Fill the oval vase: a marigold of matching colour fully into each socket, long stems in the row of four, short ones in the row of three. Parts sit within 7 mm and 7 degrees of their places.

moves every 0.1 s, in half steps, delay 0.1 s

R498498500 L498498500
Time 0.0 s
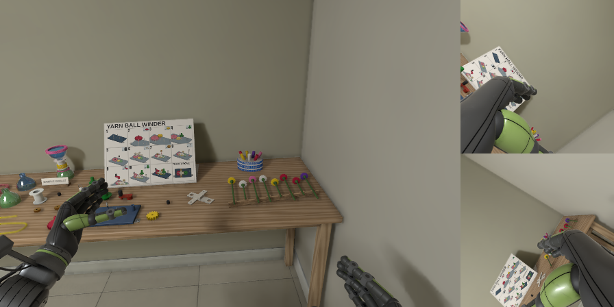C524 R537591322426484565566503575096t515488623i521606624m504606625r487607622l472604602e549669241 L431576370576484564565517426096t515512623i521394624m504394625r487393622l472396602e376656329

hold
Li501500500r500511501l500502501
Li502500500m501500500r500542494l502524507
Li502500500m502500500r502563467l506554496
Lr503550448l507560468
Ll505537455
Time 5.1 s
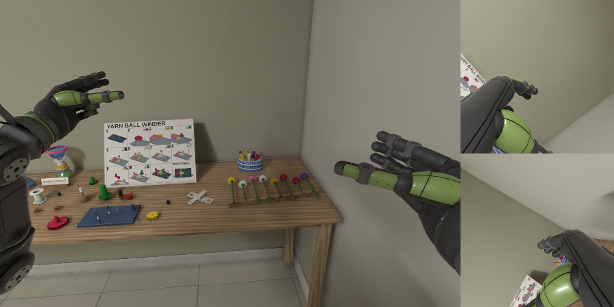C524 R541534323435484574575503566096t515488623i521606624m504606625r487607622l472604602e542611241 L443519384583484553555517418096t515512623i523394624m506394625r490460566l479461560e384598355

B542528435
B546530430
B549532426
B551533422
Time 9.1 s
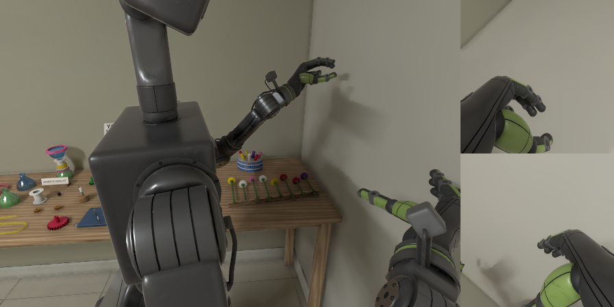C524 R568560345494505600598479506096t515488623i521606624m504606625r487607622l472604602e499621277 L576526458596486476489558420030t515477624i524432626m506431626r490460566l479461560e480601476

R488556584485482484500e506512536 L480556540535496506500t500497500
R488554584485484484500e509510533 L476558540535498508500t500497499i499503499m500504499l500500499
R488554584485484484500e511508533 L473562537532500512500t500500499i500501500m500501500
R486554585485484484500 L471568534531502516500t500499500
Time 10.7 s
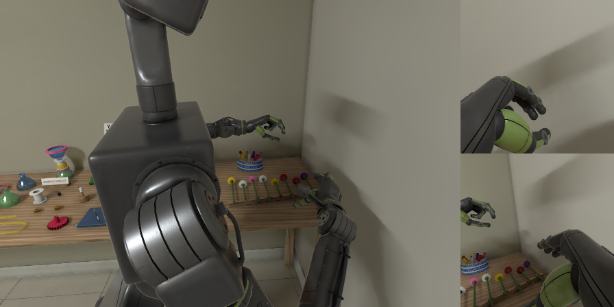C524 R553610424469557576561450562096t515488623i521606624m504606625r487607622l472604602e522620308 L542593491576562482436575485020t515471624i523436625m506436625r490460566l479461559e418581476

R484548591486490482500 L434560536509500533500e471468493
R483546588486492482500 L433558538509500533500e475488486
R483542587487492485500e528470571 L434552536509498531500e479500483
R484540583489492485500e545454562 L437546532506498528500e484508482
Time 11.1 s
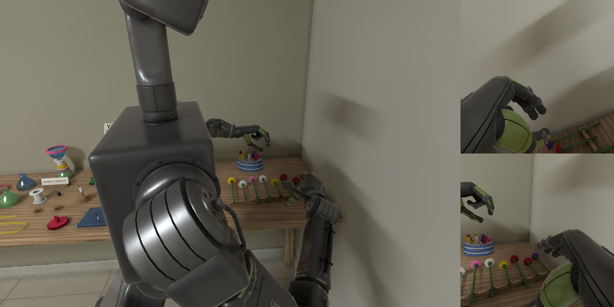C524 R550620441472567569550450570096t515488623i521606624m504606625r487607622l472604602e524617320 L529606499562578486421561490020t515471624i523436625m506436625r490460566l479461559e413577474

R488534569489494487500e544452556 L446536526505498524500e489510485
R489526555490496489500e533456549 L458526523504498519500e492508490
R491516537e520468538 L470518513503498515500e498506493
R495508519499500498500e510480525 L482510508502498509500e499506496
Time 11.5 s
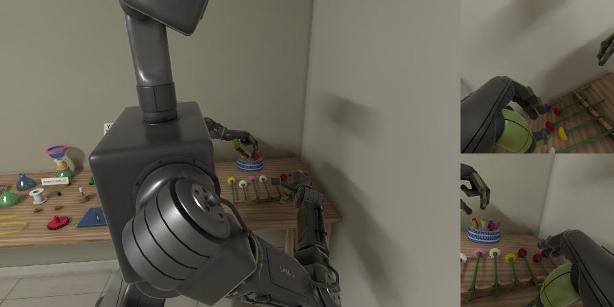C524 R546629457476576561541451577096t515488623i521606624m504606625r487607622l472604602e534606334 L516616506546588490411545490020t515471624i523436625m506436625r490460566l479461559e410579470

R498504508499500498500 L491502502e500504498
Le502504500
hold
hold
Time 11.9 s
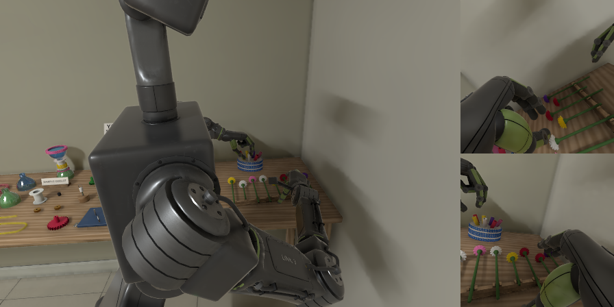C524 R546630459477577560540451577096t515488623i521606624m504606625r487607622l472604602e534605336 L514617507543590491410543490020t515471624i523436625m506436625r490460566l479461559e409580469

hold
hold
R499496496 L499496496
L499494494
R499496496
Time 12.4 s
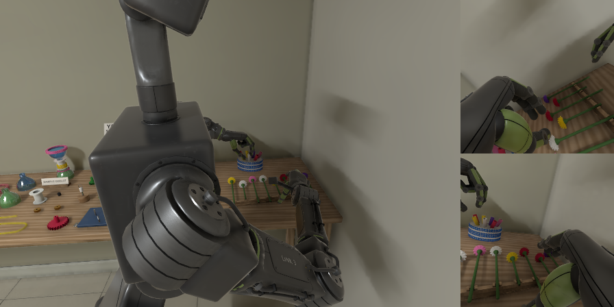C524 R546630459477577560540451577096t515488623i521606624m504606625r487607622l472604602e534605335 L514616506544590491410543490020t515471624i523436625m506436625r490460566l479461559e409580469

hold
hold
hold
L503502497500502500500e508508502
L510510494500504500500e516520502
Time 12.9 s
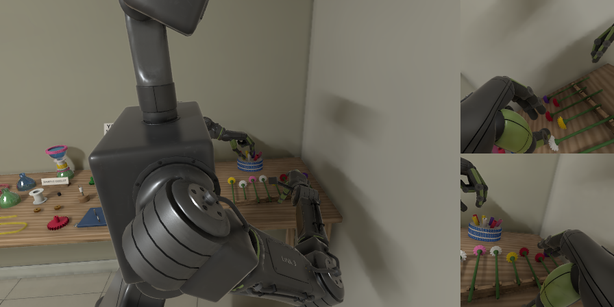C524 R546630459477577560540451577096t515488623i521606624m504606625r487607622l472604602e534605335 L514616506544590491410543490020t515471624i523436625m506436625r490460566l479461559e409579469

L518524492500506500500e524534502
L523538489500508500500e528532505
L525552490500506500500e527528507
L523560489502504500500e528530505
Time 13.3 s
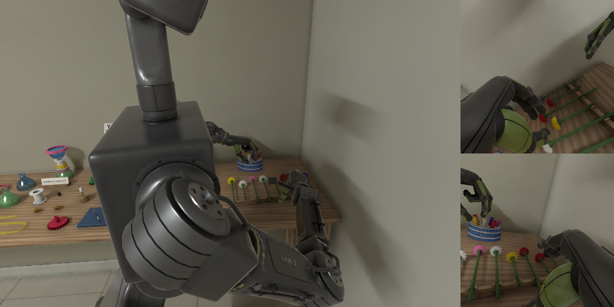C524 R546630459477577560540451577096t515488623i521606624m504606625r487607622l472604602e534605335 L519623505543590488410543494020t515471624i523436625m506436625r490460566l479461559e413585470

L517558490502502500500
L510548492
L505532495
L501518496
